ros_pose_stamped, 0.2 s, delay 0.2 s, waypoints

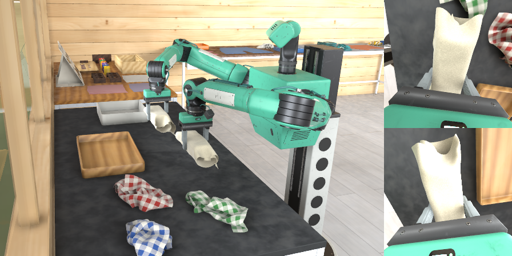R 572 -180 127, 0 0 -100, 100 0 0, 65. L 526 187 128, 0 -1 -100, 100 -2 0, 65. Base. Camera 971 1411 649, -31 -89 -33, -95 32 2
right_pose: {position: {x: 0.5721, y: -0.1796, z: 0.1266}, orientation: {x: -0.707, y: -0.707, z: 0.003, w: 0.001}}
right_gripper: {position: 0.0653}
left_pose: {position: {x: 0.5263, y: 0.1869, z: 0.1279}, orientation: {x: 0.713, y: 0.702, z: -0.003, w: 0.003}}
left_gripper: {position: 0.0652}
base: {forward: 0.0000, left: 0.0000, turn_left: 0.000}

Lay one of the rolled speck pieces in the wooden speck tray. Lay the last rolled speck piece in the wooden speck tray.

right_pose: {position: {x: 0.5717, y: -0.1794, z: 0.1290}, orientation: {x: -0.710, y: -0.704, z: 0.002, w: -0.001}}
right_gripper: {position: 0.0554}
left_pose: {position: {x: 0.5262, y: 0.1867, z: 0.1301}, orientation: {x: 0.712, y: 0.703, z: 0.000, w: 0.000}}
left_gripper: {position: 0.0553}
base: {forward: 0.0127, left: 0.0112, turn_left: -0.002}
